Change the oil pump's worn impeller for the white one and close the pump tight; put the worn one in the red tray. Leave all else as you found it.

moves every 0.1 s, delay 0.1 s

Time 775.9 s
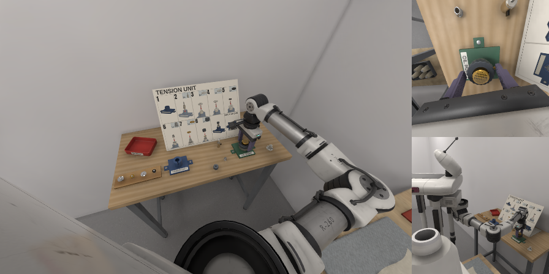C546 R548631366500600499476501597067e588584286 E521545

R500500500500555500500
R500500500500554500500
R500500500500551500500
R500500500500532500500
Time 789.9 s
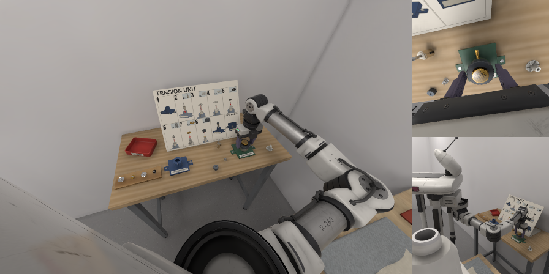C546 R548632366500600499595500532066e588583286 E521545

R499500499500528500500
R499500500500535500500e500500500
R500500500500537500500
R500500500500538500500
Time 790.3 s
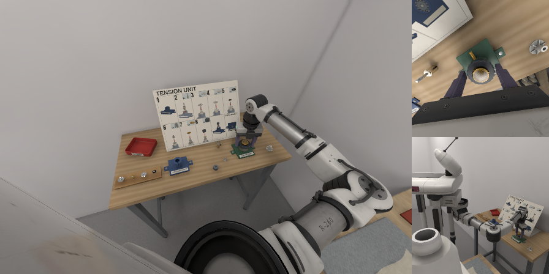C546 R548632366500600499599499484066e588584286 E521545

R500500500500537500500e500500500
R500500500500525500500
R500500500500510500500
hold
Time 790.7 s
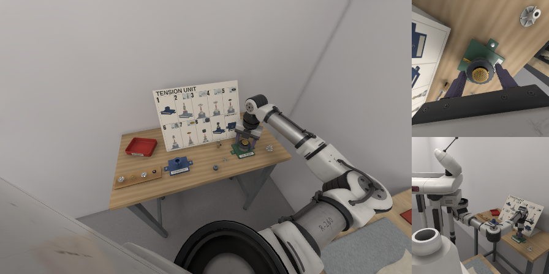C546 R548632366500600499586499450066e588584286 E521545

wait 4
R501500500
hold
hold
hold
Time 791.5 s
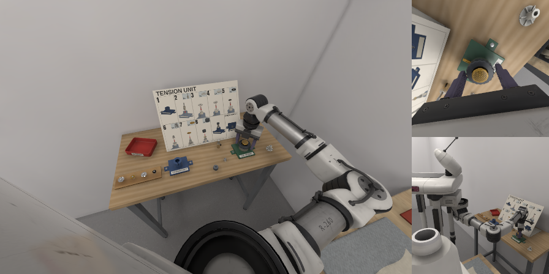C546 R548632366500600499586499449066e588584286 E521545

R500500500500500500460
R500500500500500500460
R500500500500500500460
R500500500500500500460
R500500500500500500490
R500500500500500500490
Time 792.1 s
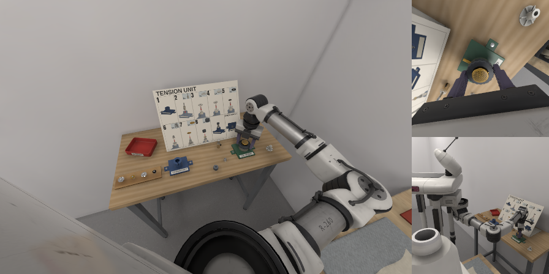C546 R548632366500600499586499449057e588584286 E521545

R500500500500493500490
R500500500500474500500
R500499500500459500500e500498500
R500499500500454500500
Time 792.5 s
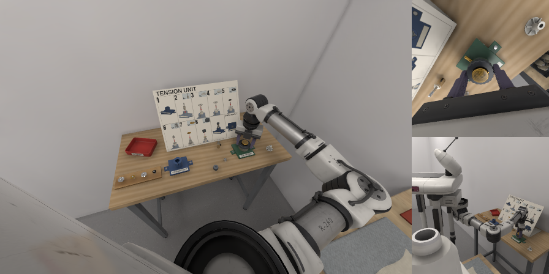C546 R548632366500600499596499473057e588585286 E521545

R500499500500460500500
R500499500500478500500
hold
hold
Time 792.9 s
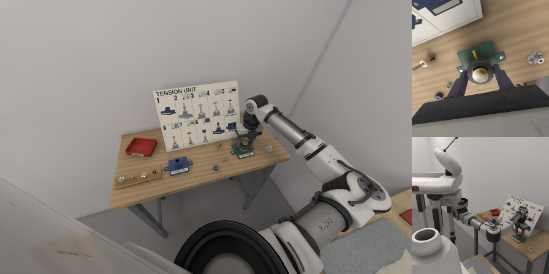C546 R548632366500600499598500518057e588585286 E521545

R500492500500500500500e500492501
R500485500
R500481500
R497481499
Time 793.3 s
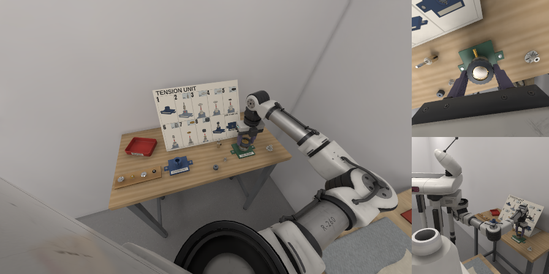C546 R548627366500600499598500518057e589581286 E521545

R483482496
R468483493500501500500
R458490490499502500500e492492515
R454497489499502500500e492494515
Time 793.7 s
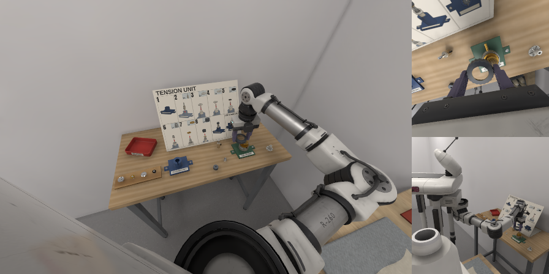C546 R536619363500600499599500517057e586577290 E521545

R452500489500502500500e490498518
R452501489500502501500e488500520
R452504489500502501500e487498520
R456508490e486501521
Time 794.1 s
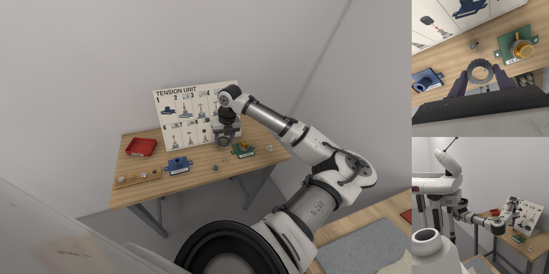C546 R518620359500600499599500514057e583577296 E521545

R466515492500501500500e487507518
R476522494e492511512
R483527496e494513508
R486527497500501501500
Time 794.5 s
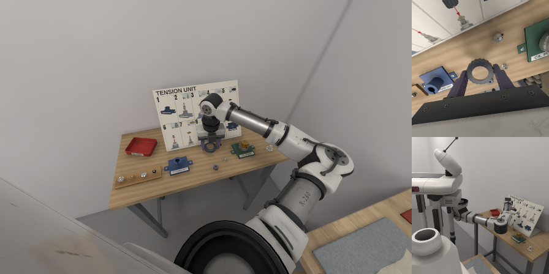C546 R505627355501600499599499513057e578579304 E521545

R488529497
R489527498
R493522498
R497514500
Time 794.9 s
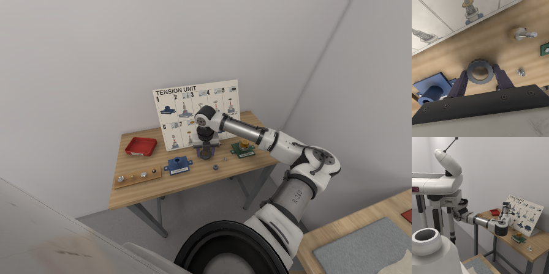C546 R500639354500600499599500512057e576585306 E521545

R499506500
hold
hold
R500500500
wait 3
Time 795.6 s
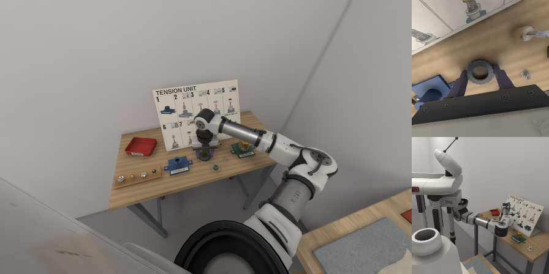C546 R499641354500600499599500512057e575587306 E521545

R500500500500500500510
hold
hold
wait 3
R500496500
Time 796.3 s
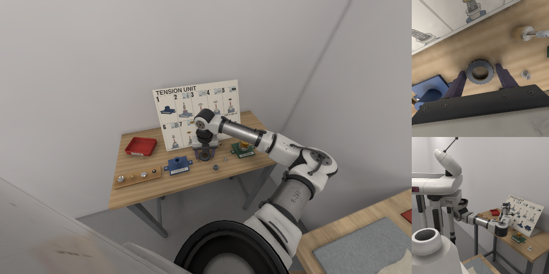C546 R499641354500600499599500512067e575587306 E521545

R500486500
R503474501501500500500
R510462502503500500500
R519458505506500501500
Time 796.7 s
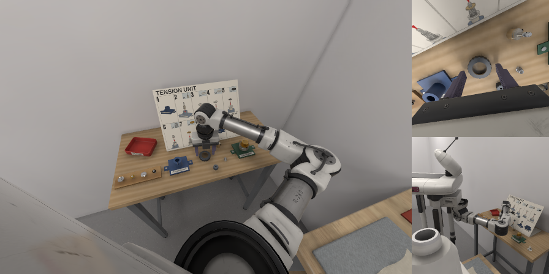C546 R500633355500600501599500512067e576584306 E521545

R529465508510500501500e519485475
R538476511513500501500e524492465
R545488513515500502500e526503457
R549496514517500502500
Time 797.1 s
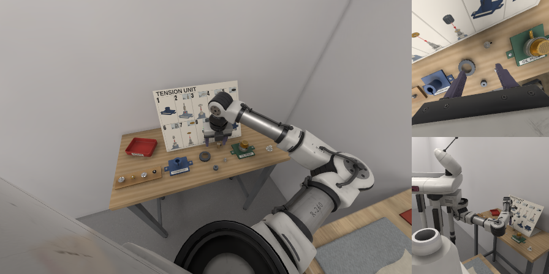C546 R514620359498599517599500512067e583578296 E521545

R551498514518500502500
R550499513518500502500
R548499513517500502500
R543504512515500501500e508525457
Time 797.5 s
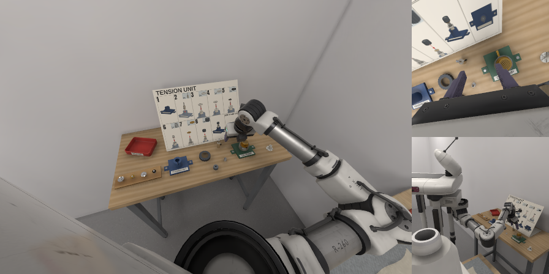C546 R538619365494589544599500512067e594590270 E521545

R533513509511500501500e503522468
R520520505507500500500
R509521503
R502516501
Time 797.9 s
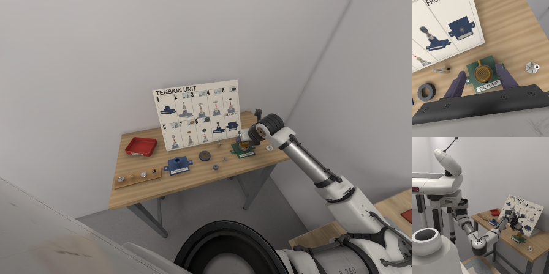C546 R548625368494584554599500512067e595597260 E521545

R500508500
hold
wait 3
R500500500500500500460
R500500500500500500460
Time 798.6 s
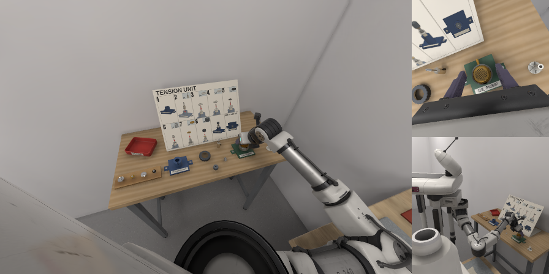C546 R548628368494584554599499512067e594599259 E521545

R500500500500500500460
R500500500500500500460
R500500500500500500460
R500500500500500500468
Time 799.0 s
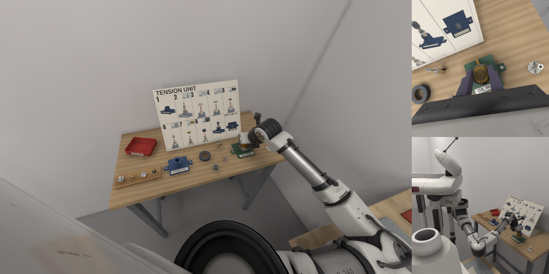C546 R548628368494584554599499512032e594599259 E521545

hold
hold
R500496500
R500487500
R505483506500502501500
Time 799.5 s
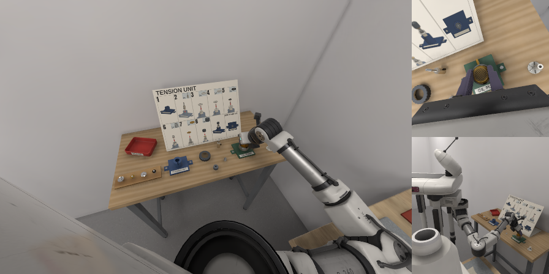C546 R548627368494584554599499512032e594599259 E521545

R518490522500507501500
R528498537500511500500
R532501542500512500500
R533502542501512500500
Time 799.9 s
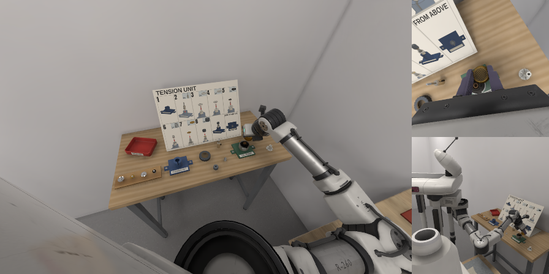C546 R556623379499584554600500501032e593595269 E521545

R533502542501513499500e493492529
R531507538500512499500e492492529
R525515530500509499500
R518523522501507500500
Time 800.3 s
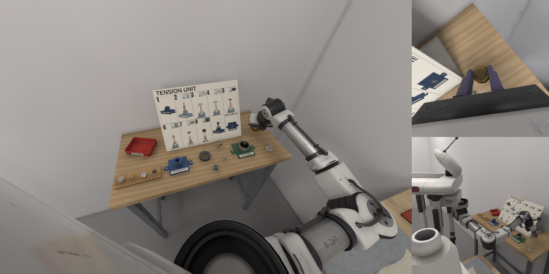C546 R570626396509584553599500484032e590593280 E521545

R512529516501505500500
R508528511501503500500
R504521505
R502512501
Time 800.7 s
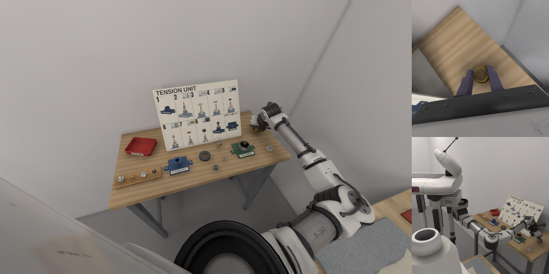C546 R574636402512584553597500478032e588598283 E521545

hold
hold
R500501500
hold
R500501500500500500512
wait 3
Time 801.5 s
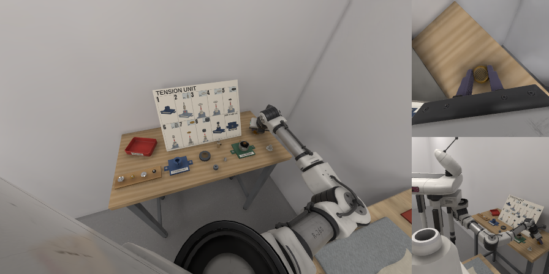C546 R575639402512584554597500477032e588600283 E521545

hold
hold
R500495500
R500483500
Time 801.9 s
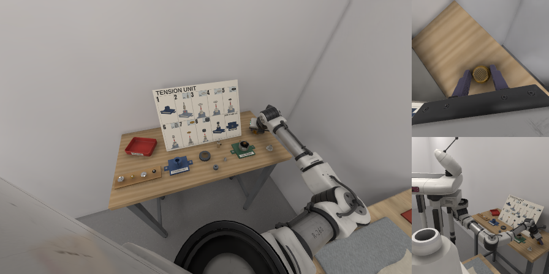C546 R575639402512584553597500477044e588600283 E521545

R496473495500499500500
R487468484500496500500
R479472473500492500500
R472484465500489500500e510495474
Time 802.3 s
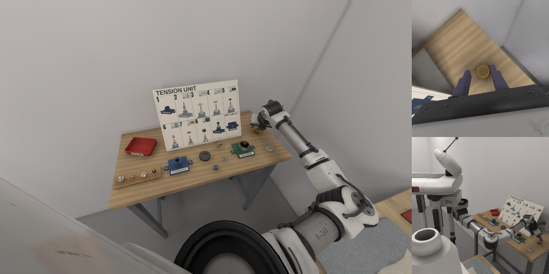C546 R572629399511584554598500480044e589595281 E521545

R467495459499488500500
R465500457499487500500
R465501457499487500500
R466501457499487500500
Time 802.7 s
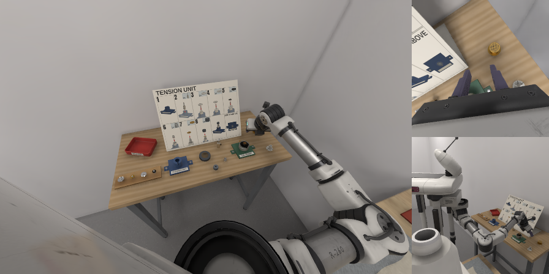C546 R559625382502584555600500497044e593596269 E521545

R471504463500489500500
R484511480500494500500
R495514494
R499509500499499501500
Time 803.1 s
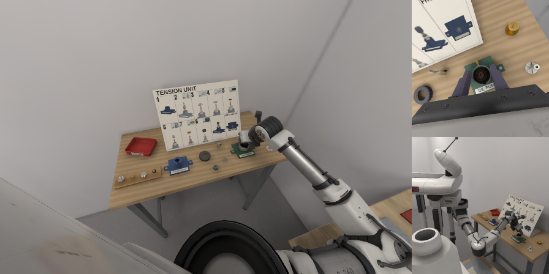C546 R548626368495583555599499511044e594599259 E521545

hold
hold
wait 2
R500500500500500500460
R500500500500500500460
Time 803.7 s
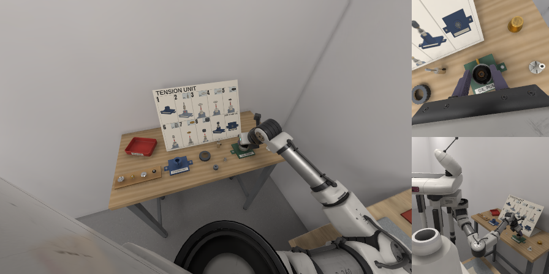C546 R548629368493584554599500512044e594601259 E521545

R500500500500500500460
Re501496500
R500500500500500500472
hold
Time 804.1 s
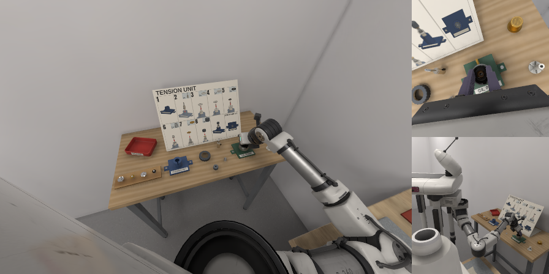C546 R548628368493584554599500512026e594600259 E521545

R500496500
R499485500
R507480504500503500500
R527488516500509500500
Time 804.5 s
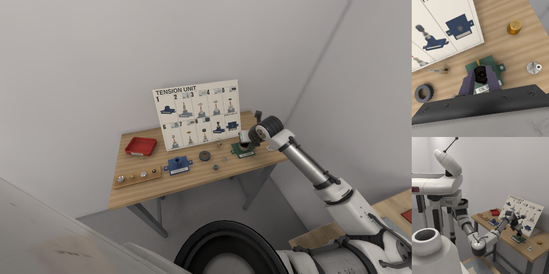C546 R549623369494584554599500510026e595597260 E521545

R543498526500514500500
R548503530500516500500
R545506528501516499500
R537515522501513499500
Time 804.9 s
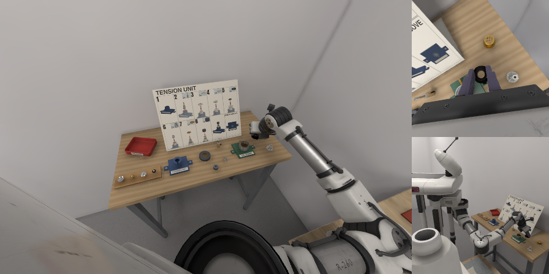C546 R568624380506584554599500488026e594595266 E521545

R528524516501509500500
R520530512500507500500
R513528508500505500500e497510503
R506521503
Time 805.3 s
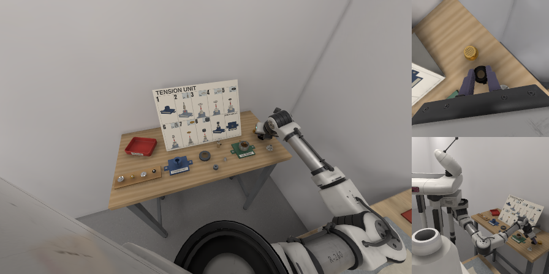C546 R577636386512584553597500477026e592600268 E521545

R502512500
hold
R499501500
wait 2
R500501500500500500512
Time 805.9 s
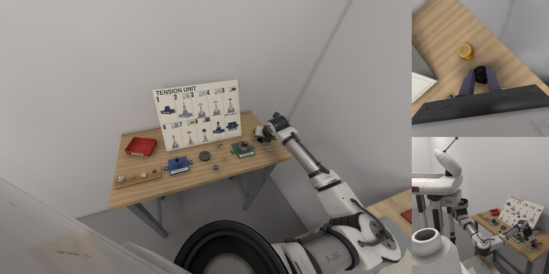C546 R577639386513584553597500477026e592602268 E521545

hold
hold
hold
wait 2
R500496500
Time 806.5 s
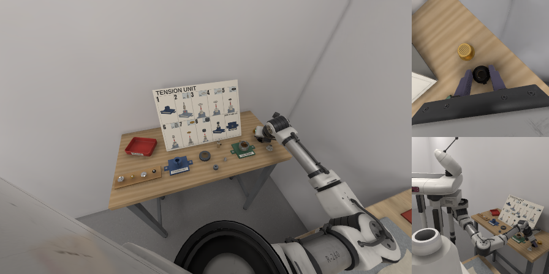C546 R577639386512584553597500477038e592602268 E521545

R500488500
R497479498500499500500
R489470494500497500500
R480469488500494500500
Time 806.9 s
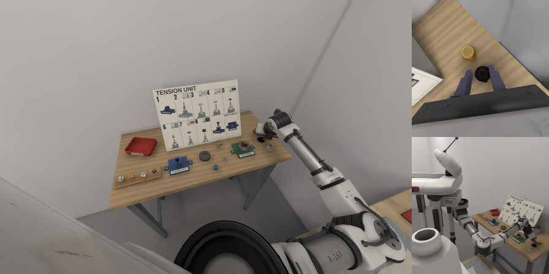C546 R576633385512584553598500478038e593599268 E521545

R471481482500490500500
R465491479500487500500
R461497477499486500500
R460499476499487500500e502500489
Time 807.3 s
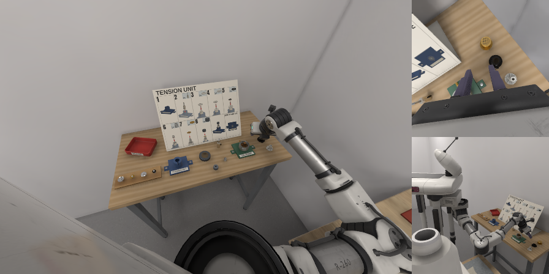C546 R561625376502584555600500496038e594597263 E521545

R460500476500487500500e502501488
R467503480500488500500
R482510489
R494514497
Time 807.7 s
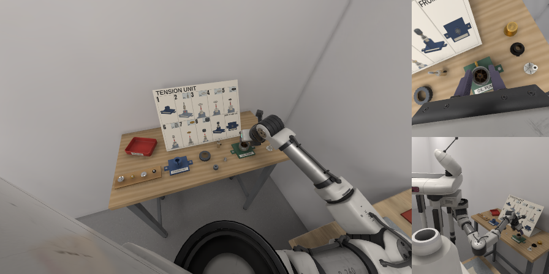C546 R548626368494584554599499512038e594598260 E521545

hold
hold
R501500500
hold
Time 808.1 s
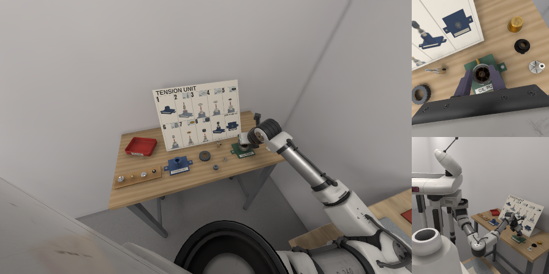C546 R547628368494584554599500512038e594599259 E521545

hold
hold
R500500500500500500462
hold
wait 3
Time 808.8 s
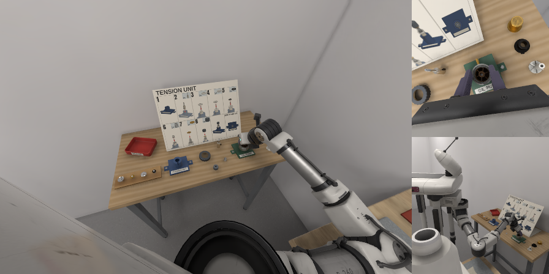C546 R548629368494584554599500512035e594600259 E521545

hold
hold
hold
R499497500
R499491500
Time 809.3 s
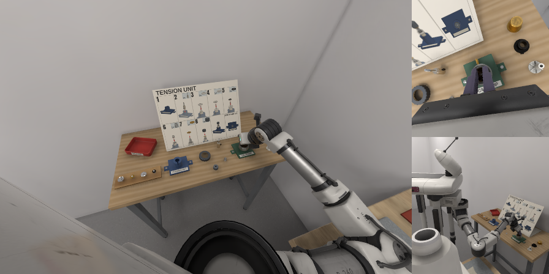C546 R548629368494584554599500512012e594599259 E521545

R499486500
R499484500
R494481499500499500500
R480474497500497500500
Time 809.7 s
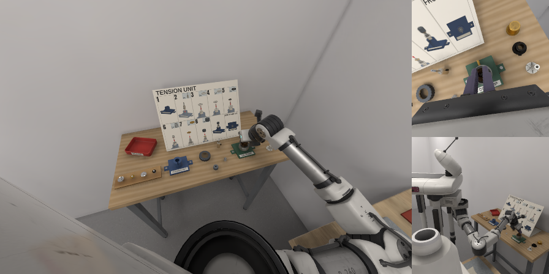C546 R547623368494584554599500512012e595597260 E521545

R465474496500496500500
R453485494500495500500
R446496493500494500500e496491526
R444500493500493500500
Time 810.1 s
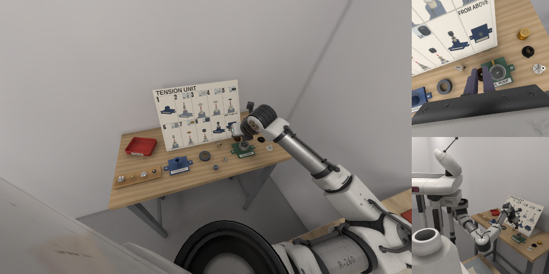C546 R534614366491584554599500517012e594591268 E521545

R445500493500493500500
R445501493500494501500
R444501493500494501500
R444500493500493500500
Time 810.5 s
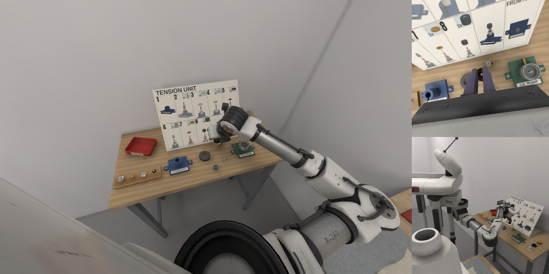C546 R510614363486584553596500526012e590588282 E521545

R445500492500493500500
R445500492499494500500
R445500493500494500500
R444500493500493501500
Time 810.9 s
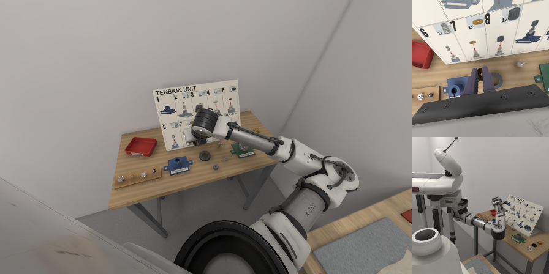C546 R486614360481584551594499535012e580585301 E521545

R445500493500493501500e464492538
R445500494500494500500e462490537
R445500496500493500500
R444500499500493500500
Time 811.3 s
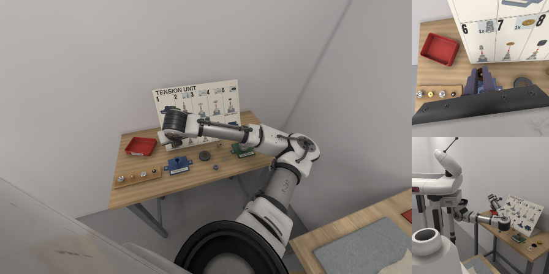C546 R459614357476584549589499545012e559581322 E521545

R445500503500493501500
R446500509500494501500
R448501515500494500500
R450502520501493500500
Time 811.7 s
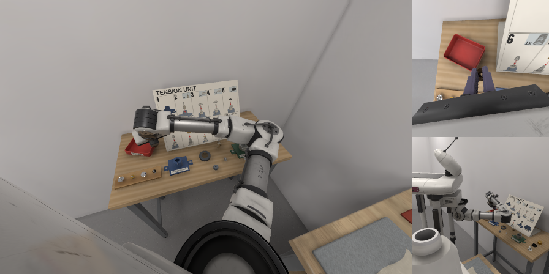C546 R438615358471584546585500553012e543580331 E521545

R456508520501494501500
R469518515500496501500
R482521509e486509503
R493513504e495504501
